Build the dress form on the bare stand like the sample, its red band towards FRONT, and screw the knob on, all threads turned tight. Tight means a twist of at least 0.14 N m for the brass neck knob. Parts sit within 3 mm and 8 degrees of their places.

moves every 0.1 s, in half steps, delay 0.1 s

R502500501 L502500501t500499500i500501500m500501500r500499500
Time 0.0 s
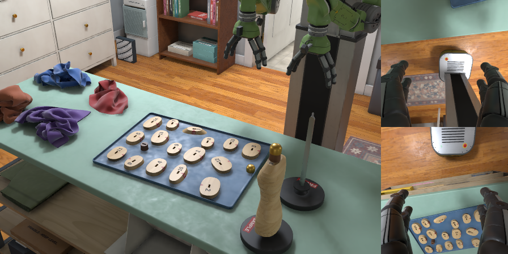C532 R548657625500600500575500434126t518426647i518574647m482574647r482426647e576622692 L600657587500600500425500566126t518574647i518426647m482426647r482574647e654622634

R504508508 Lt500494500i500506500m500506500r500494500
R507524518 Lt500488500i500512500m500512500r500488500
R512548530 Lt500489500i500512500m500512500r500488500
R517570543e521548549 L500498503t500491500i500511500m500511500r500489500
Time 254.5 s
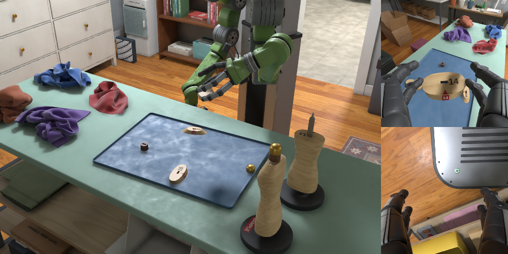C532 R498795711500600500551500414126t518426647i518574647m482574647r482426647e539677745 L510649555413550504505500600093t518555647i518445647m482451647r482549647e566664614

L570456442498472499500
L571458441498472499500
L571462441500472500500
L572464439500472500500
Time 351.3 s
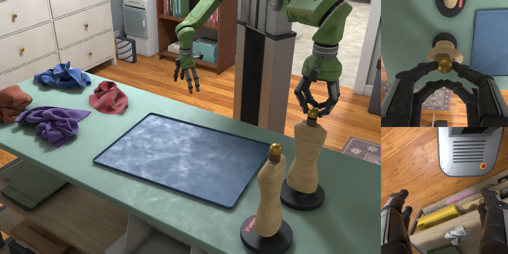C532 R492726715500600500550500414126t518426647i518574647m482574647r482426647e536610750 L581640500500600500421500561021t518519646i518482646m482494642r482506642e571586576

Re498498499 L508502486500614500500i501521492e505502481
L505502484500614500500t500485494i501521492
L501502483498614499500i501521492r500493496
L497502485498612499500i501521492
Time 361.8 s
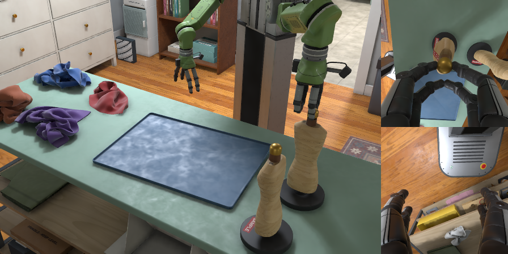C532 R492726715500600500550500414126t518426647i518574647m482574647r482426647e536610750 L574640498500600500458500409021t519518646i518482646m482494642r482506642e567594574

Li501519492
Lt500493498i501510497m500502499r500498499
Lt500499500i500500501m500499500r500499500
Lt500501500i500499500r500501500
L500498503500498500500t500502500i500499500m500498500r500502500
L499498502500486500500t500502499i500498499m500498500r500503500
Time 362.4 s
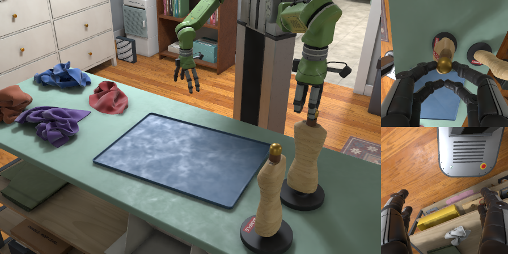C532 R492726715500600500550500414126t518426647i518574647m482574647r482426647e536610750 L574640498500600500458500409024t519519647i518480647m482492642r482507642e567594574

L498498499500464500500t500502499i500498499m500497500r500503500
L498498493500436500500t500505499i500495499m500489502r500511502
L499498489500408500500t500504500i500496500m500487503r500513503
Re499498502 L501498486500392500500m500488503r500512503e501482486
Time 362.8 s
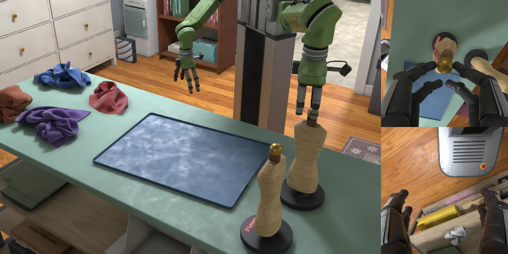C532 R492726715500600500550500414126t518426647i518574647m482574647r482426647e536610750 L574640497500600501485501401029t519523646i518477646m482488643r482511643e567592573

L507496485498386499500m500493502r500508502
L510496487498386499500m500496501
L512498491500386500500m500498501r500502501
L515498494500386500500r500501501
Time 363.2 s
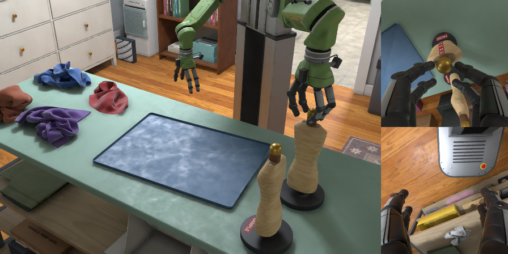C532 R492726715500600500550500414126t518426647i518574647m482574647r482426647e536610750 L575640494500600500564500423034t519525646i518475646m482477646r482524646e568587570

L515496497500388500500
L517496501500388500500
L518496503498386499500e509496502
L517498508498386499500e508502503
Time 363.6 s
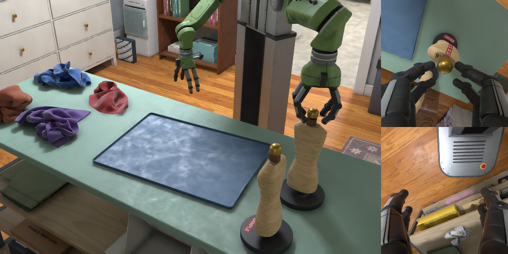C532 R492726715500600500550500414126t518426647i518574647m482574647r482426647e536610750 L578640492500600501600500498035t519525646i518475646m482475646r482525647e570583569

L515498509500386500500e508502506
L515498514500386500500e509508505
L511498519500386500500
L508498519500388500500
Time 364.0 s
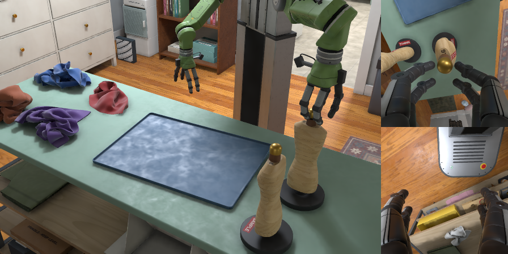C532 R492726715500600500550500414126t518426647i518574647m482574647r482426647e536610750 L582640494500600500566500575035t519525646i518475646m482475646r482525647e571584570

L504498521500388500500
L500498520500386500500
L497498520500386500500
L493498520502388501500
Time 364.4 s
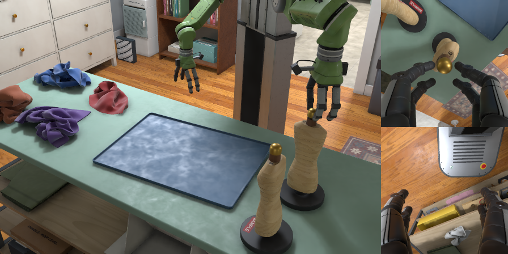C532 R492726715500600500550500414126t518426647i518574647m482574647r482426647e536610750 L582640497500600500485500599035t519525646i518475646m482475646r482525647e572586574

L489498517502386501500
L487498513500388500500
L486498512500386500500e493496510
Re500502500 L483498509500386500500e492492504
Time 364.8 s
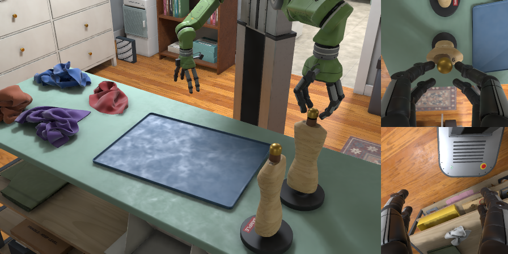C532 R492726715500600500550500414126t518426647i518574647m482574647r482426647e536610750 L580640500500600500415500553035t519525646i518475646m482475646r482525647e570584577

Re502504501 L482498504500386500500e492484501
Re503502500 L484500501500400500500e492482497
Re501500498 L490498500500424500500e495486496
L493496500500452500500
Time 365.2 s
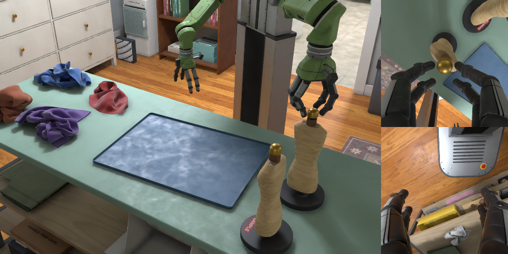C532 R492726715500600500550500414126t518426647i518574647m482574647r482426647e536610750 L577640501500600500404500474035t519525646i518475646m482475646r482525647e569581578

L496496502500480500500
hold
L500500503500500500500
L500498503
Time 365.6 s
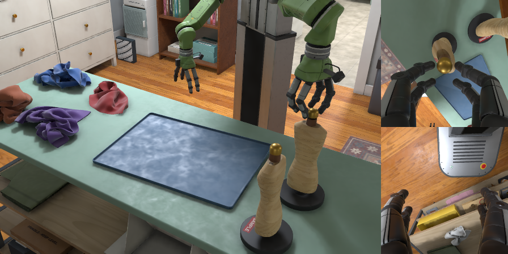C532 R492726715500600500550500414126t518426647i518574647m482574647r482426647e536610750 L576640501500600500412500453035t519525646i518475646m482475646r482525647e568580578

Lt500495500i500505500m500505500r500495500
Lt500490500
L500498503500502500500t500496500i500505500m500505500r500495500
Lt500496500i500505500m500505500r500495500
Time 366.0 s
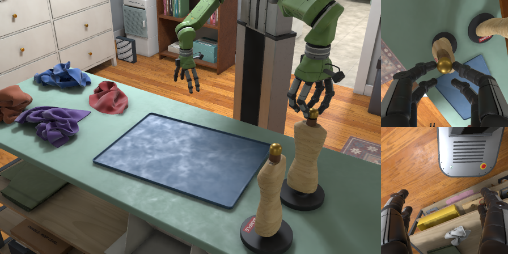C532 R492726715500600500550500414126t518426647i518574647m482574647r482426647e536610750 L576640501500600500412500453025t519519647i518479646m482479646r482521647e568580577

Lt500501500i500505500m500505500r500495500
L502498504500502500500t500490496i500513495m500512495r500487495
L502498504500514500500t500480492i500526488m500524488r500475488
L505498504500536500500t500475488i500532483m500528484r500472484
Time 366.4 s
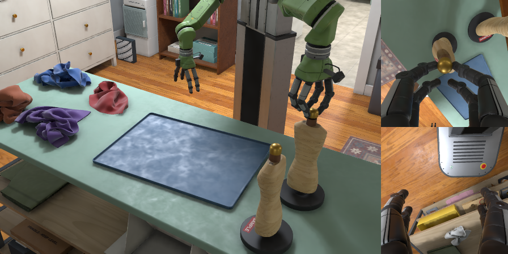C532 R492726715500600500550500414126t518426647i518574647m482574647r482426647e536610750 L576640501500600500410500456021t519519646i518482646m482489644r482511644e568580577

L511498506500564500500t500477489i500529485m500518490r500483490
L516498505500592500500t500479491i500529487m500515493r500485493
L519498502499608502500t499480492i500527488m500513494r500487494e508520499
L518498499499612502500t499481492i500526488r500488494
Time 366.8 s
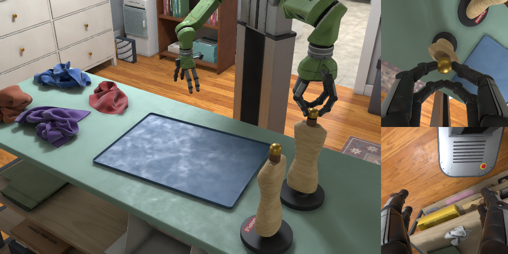C532 R492726715500600500550500414126t518426647i518574647m482574647r482426647e536610750 L578640501500600501401500510020t519517646i518482646m482495641r482505642e569582577

L516498495500612500500t500482493i500525489m500511495r500489494
L515498491500614500500t500483493i500523490m500510495r500490495
L511498489500614500500t500484494i500522491m500509496r500491496
L508498486498614499500i500520492m500508497r500492497
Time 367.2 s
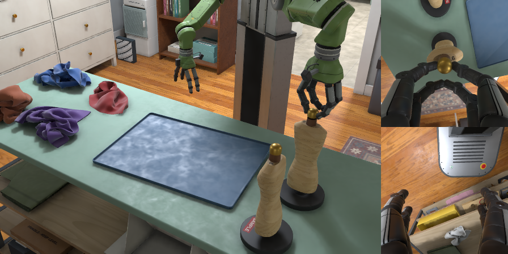C532 R492726715500600500550500414126t518426647i518574647m482574647r482426647e537611750 L582640499500600501443499582020t519518646i518482646m482494642r482505642e571584576

L504498485497614500500t500485494m500507497r500493497
L501498486499614502500t500485495i500519493m500506497r500494497
L497498485500612500500t500486495i500518493
L493498487500614500500t500487495m500505498r500495498
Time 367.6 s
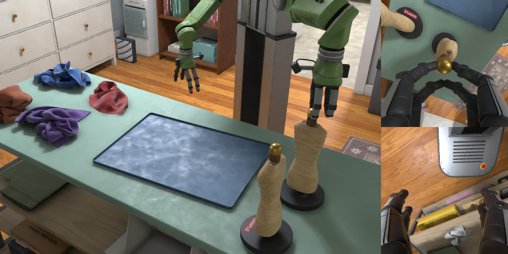C532 R492726715500600500550500414126t518426647i518574647m482574647r482426647e537611750 L583640495500600500525500597020t519518647i518482646m482494642r482506642e572584572

L489498489500614500500i500516494m500504498r500496498
L486498492497614500500t500488496m500503499r500497499
L484498495497612500500t499489496i500515495
L484498498500614500500m500502499r500498499
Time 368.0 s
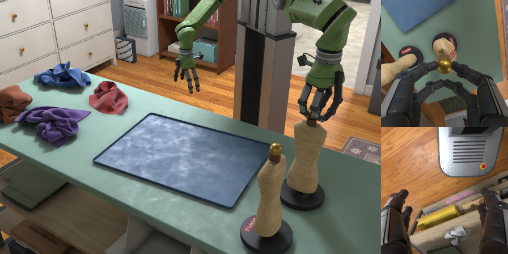C532 R492726715500600500550500414126t518426647i518574647m482574647r482426647e537611750 L580640493500600500590500544021t519518647i518481646m482494642r482506643e571582569

L482500501500614500500i500514495
L484498505499612502500
L483498509499612502500t500490496m500502499r500498499
L485500513500614500500
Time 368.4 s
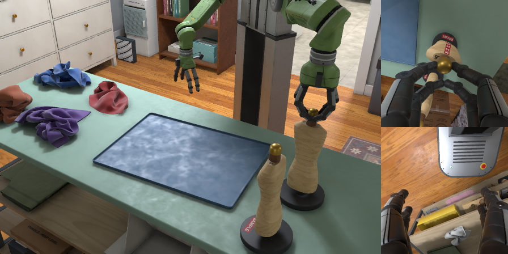C532 R492726715500600500550500414126t518426647i518574647m482574647r482426647e537611750 L576640492500600500592500460021t518518647i518481647m482493642r482507643e569584569

L488500516500614500500
L489498517499612502500t500489496
L494498521499612502500t500488496i500515494m500503499r500497498
L497498520500612500500i500516494m500504499r500496498
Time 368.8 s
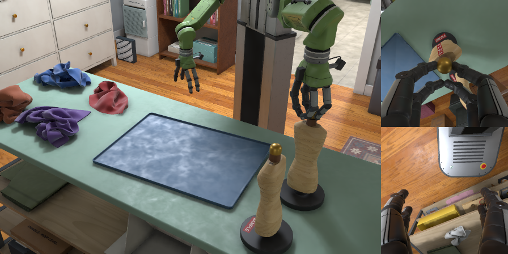C532 R492726715500600500550500414126t518426647i518574647m482574647r482426647e537611750 L574640495500600500528500404021t518518646i518481647m482493643r482507643e568588571

L501500518500600500500
L503500515500578500500r500497499
L503498512500548500500
L502500507500520500500t500489496i500514495m500502499r500498499
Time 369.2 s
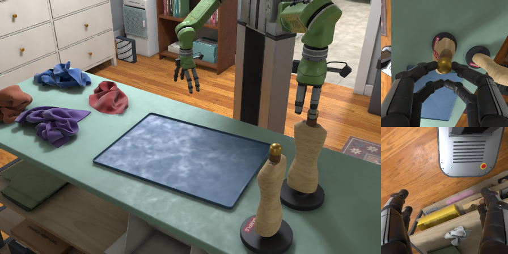C532 R492726715500600500550500414126t518426647i518574647m482574647r482426647e537611750 L574640498500600500463500407021t518518647i518481646m482494643r482507643e567593574

hold
Lt500490496i500513495m500501499r500498499
hold
Lt500495498i500507498m500501500r500499500
L500498503t500499500i500500501m500501500r500500501
Lt500501500i500499500m500499500r500501500
L500498503500498500500t500501500i500499500m500498500r500502500
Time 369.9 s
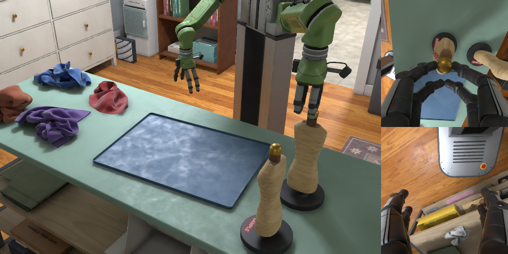C532 R492726715500600500550500414126t518426647i518574647m482574647r482426647e537611750 L574640498500600500458500409023t518519647i518480647m482493643r482508644e567594574

L499500502500484500500t500502500i500498500m500497500r500503500
L498498499500464500500t500502500i500497500m500497500r500503500
L498498493500436500500t500507500i500494500m500488502r500511502
L500496487500408500500i500496500m500487503r500512503
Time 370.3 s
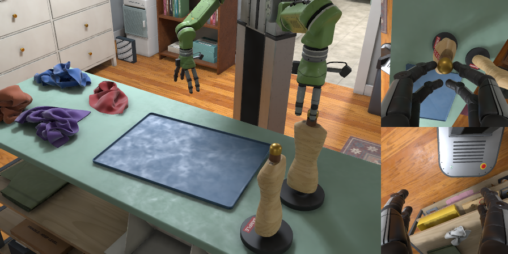C532 R492726715500600500550500414126t518426647i518574647m482574647r482426647e537611750 L574641498500600500477500403028t518522647i518478647m482490643r482510643e567593574

L501496486500392500500t500503500i500498500m500488503r500512503
L505496486498386499500t500499500
L510498487498386499500m500496501
L513496490500386500500r500502500
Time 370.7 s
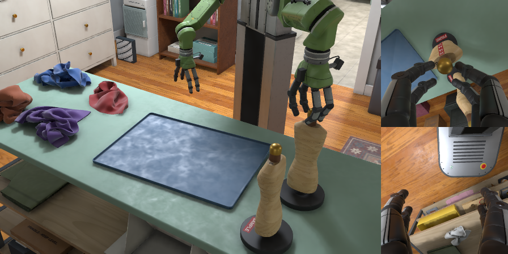C532 R492726715500600500550500414126t518426647i518574647m482574647r482426647e537611750 L574641494500600500556500417035t518526647i518475647m482477646r482523647e568587571

L513496493500386500500
L515498497498386499500r500501500
L516498499498388499500
L518498503500388500500
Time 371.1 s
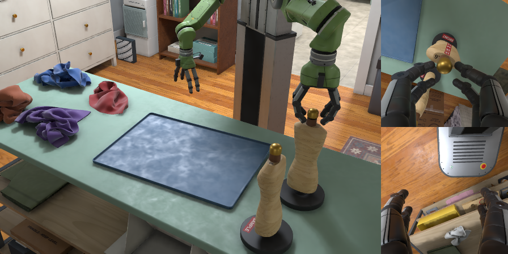C532 R492726715500600500550500414126t518426647i518574647m482574647r482426647e537611750 L578641492500600500599500489035t518525647i518475647m482475647r482524647e569581569

L518496506500386500500
L516498512500386500500
L513498515500388500500
L511496516498388499500
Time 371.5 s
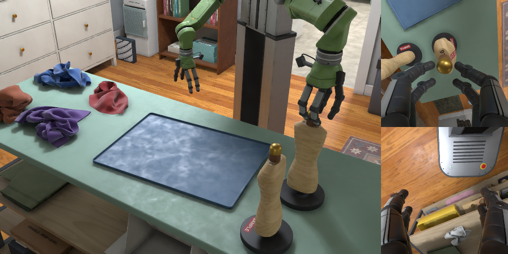C532 R492726715500600500550500414126t518426647i518574647m482574647r482426647e537611750 L581641493500600501573500568035t518525647i518475647m482475647r482524647e571578569

L508496519498386499500
L504498521500386500500
L500500520502386501500
L497498520500386500500
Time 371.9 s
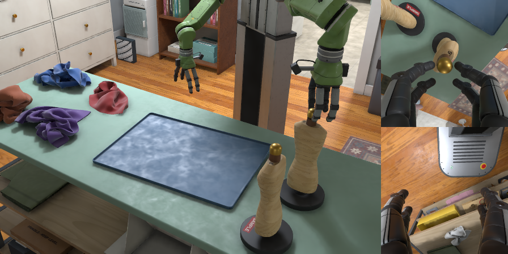C532 R492726715500600500550500414126t518426647i518574647m482574647r482426647e537611750 L583640497500600500495500600035t518525647i518475647m482475647r482525647e572577573

L493498520500386500500
L489498517500388500500
L486498515500388500500
L483498512502386501500
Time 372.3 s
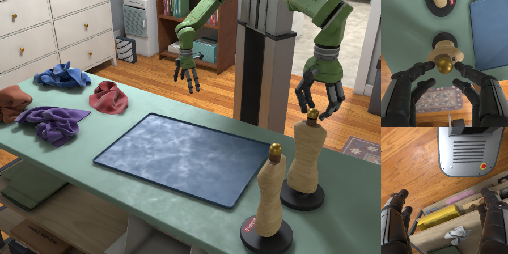C532 R492726715500600500550500414126t518426647i518574647m482574647r482426647e537611750 L581640500500600500421500561035t518525647i518475647m482475647r482525647e571574577

L484498508502386501500
L484498505500388500500
L484498501500400500500
L488498499500422500500
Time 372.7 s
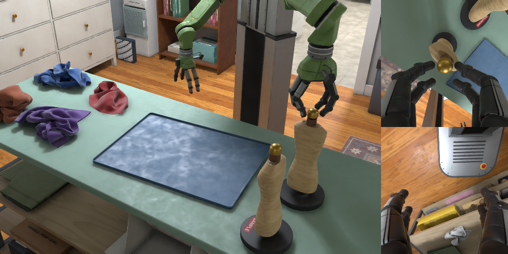C532 R492726715500600500550500414126t518426647i518574647m482574647r482426647e537611750 L577641501500600500402500481035t518525647i518475647m482475647r482525647e569573578

L493498500500452500500
L496498502500480500500
hold
L500498503500500500500
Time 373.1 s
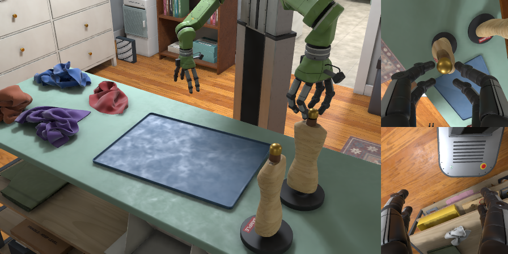C532 R492726715500600500550500414126t518426647i518574647m482574647r482426647e537611750 L576641500500600500412500452035t518525647i518475647m482475647r482525647e568573577

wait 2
Lt500494500i500506500m500505500r500495500e500508500
hold
Re499500504 L502498504500502500500t500494500i500506500m500505500r500495500e500514500
Re499498502 Lt500495500i500506500m500505500r500495500e500514500
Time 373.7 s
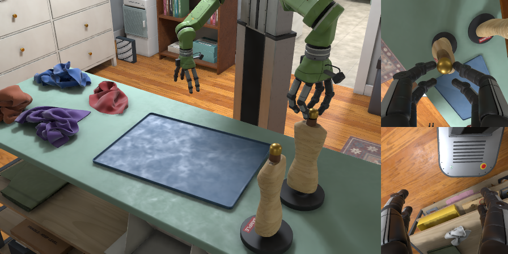C532 R492726715500600500550500414126t518426647i518574647m482574647r482426647e537611751 L576641501500600500412500452026t518521647i518479647m482478647r482521647e568574577

Lt500498499i500503499m500501500r500499500
Re500498500 L500498503500504500500t500488495i500515494m500514495r500486495e500514500
Re500498500 L504498505500524500500t500480491i500527487m500525488r500475488e501532498
L508498506500550500500t500478490i500530485m500526487r500475487
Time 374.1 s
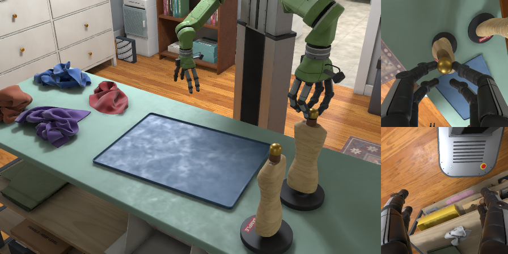C532 R492726715500600500550500414126t518426647i518574647m482574647r482426647e537611751 L576641501500600500411500454022t518519647i518481647m482484646r482516646e568577577

Re499498502 L512498507500578500500t500479491i500529486m500515492r500485492e506526499
L516496505500600500500t500480492i500527488m500512495r500488495e508518499
L517496501500610500500t500482493i500525489m500510496r500490496
L517498498499612502500i500524490m500509496r500491496
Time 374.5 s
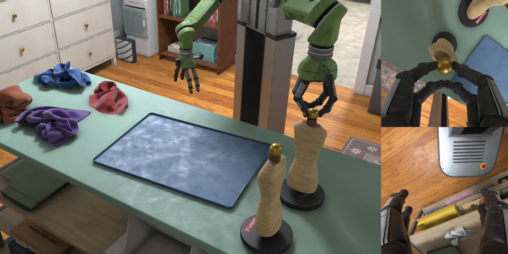C532 R492726715500600500550500414126t518426647i518574647m482574647r482426647e537611750 L578641501500600501400500508020t519518646i518482646m482495641r482505641e569583578

L516498495499612502500t499484494i500523491m500508497r500492497
L515496491498612499500t499485494i500521492m500506497r500494497
L511498489498612499500t500486495i500519493m500505498r500495498
L507498488500612500500t500487495i500518493m500504498r500496498
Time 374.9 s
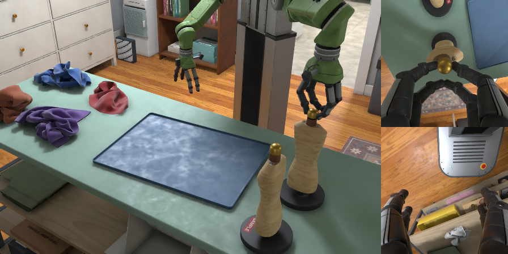C532 R492726715500600500550500414126t518426647i518574647m482574647r482426647e537611750 L582641499500600500440500580020t518518647i518482646m482494642r482506642e571585575

L504496485500612500500t500488496i500517494m500503499r500497499
L501498486499612502500i500516494m500502499r500498499
L495498486499610502500t500489496
L491498488500612500500i500515495m500501499r500499499
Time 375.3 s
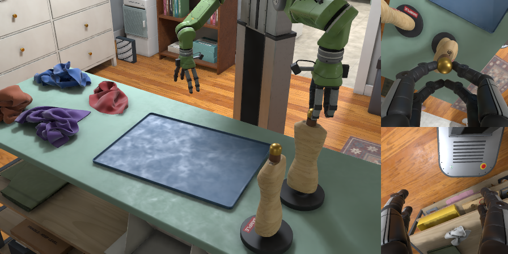C532 R492726715500600500550500414126t518426647i518574647m482574647r482426647e537611750 L583641496500600501521499598021t519518647i518482647m482494643r482506643e572584572

L490498490498612499500i500514495
L488498493497612500500m500501500r500499500
L485498496499614502500i500515495
L483498499500614500500t499489496i501516494m500502499r500498499
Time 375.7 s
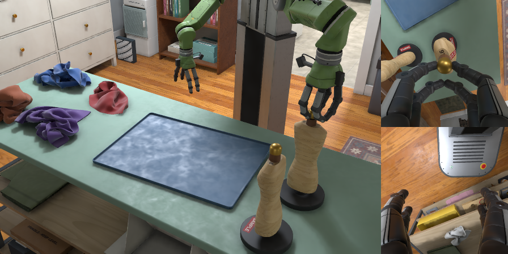C532 R492726715500600500550500414126t518426647i518574647m482574647r482426647e537611750 L580641493500600500587500549021t519518647i518481647m482493643r482507642e571583569

L483498502500612500500
L482498507500612500500
L484498511499612502500
L486498512499612502500
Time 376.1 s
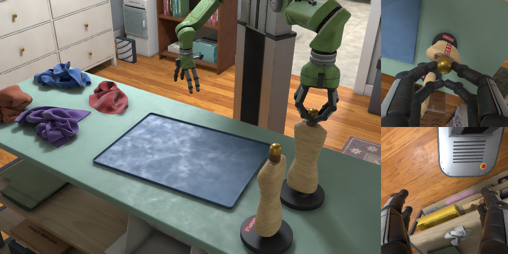C532 R492726715500600500550500414126t518426647i518574647m482574647r482426647e537611750 L577641492500600501594500466021t518518647i518481647m482493642r482507642e569584569

L488498516500612500500
L491498518500612500500
L495498519500612500500i501517494r500497499
L499498522499608502500
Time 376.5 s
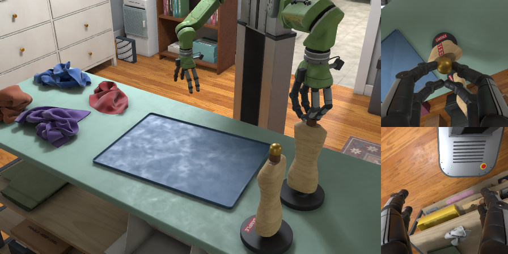C532 R492726715500600500550500414126t518426647i518574647m482574647r482426647e537611750 L574641495500600500535500407021t518518647i518481647m482493642r482507642e568589571

L501498518499588502500
L503498512500562500500i500516494r500498499
L501498508500534500500
L501498506
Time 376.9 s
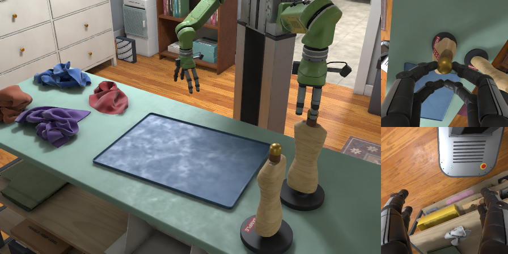C532 R492726715500600500550500414126t518426647i518574647m482574647r482426647e537611750 L574641498500600500470500405021t518518647i518482647m482493642r482506642e568594574

hold
L500498503
Lt500491497i500512496
Lt500497499i500504499m500501500r500499500
L500498503500498500500t500501500i500499500m500499500r500501500
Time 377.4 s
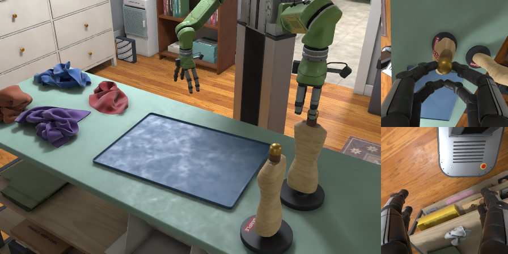C532 R492726715500600500550500414126t518426647i518574647m482574647r482426647e537611750 L574641498500600500466500406021t518519647i518482647m482493642r482507642e568594574

Lt500501500i500499500m500498500r500502500
L500498503500496500500t500502500i500498500m500498500r500502500
L500498500500476500500t500502500i500498500m500497500r500503500
L498498496500454500500t500505499i500495499m500491501r500509501
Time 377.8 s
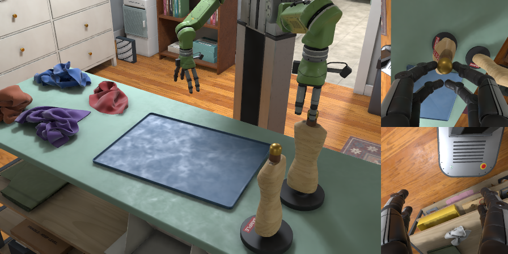C532 R492726715500600500550500414126t518426647i518574647m482574647r482426647e537611750 L574641498500600500470500405026t518521647i518479647m482491643r482508643e568594574

L499498492500428500500t500505500i500496500m500488503r500512503
Re499498502 L501498488500404500500t500503500i500497500m500488503r500512503e501484486
L503496487500396500500r500509502
L507496488500394500500t500499500m500495501r500505501
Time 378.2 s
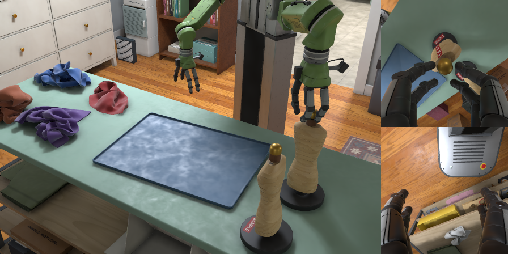C532 R492726715500600500550500414126t518426647i518574647m482574647r482426647e537611750 L574641495500600500529500404034t518526647i518476647m482479645r482520645e568591572

L510498490500396500500m500497501r500503501
L512498491500394500500
L514496495498394499500
L516496499498394499500
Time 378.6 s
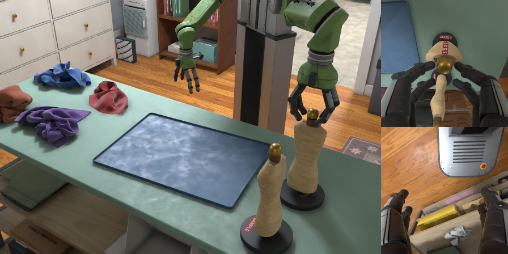C532 R492726715500600500550500414126t518426647i518574647m482574647r482426647e537611750 L576641492500600500589500455034t518525647i518475647m482476646r482524646e569585569

Re499498502 L516498502500396500500e508492496
L516498502500396500500e508492499
L515498507500396500500e509498502
L514498511500394500500
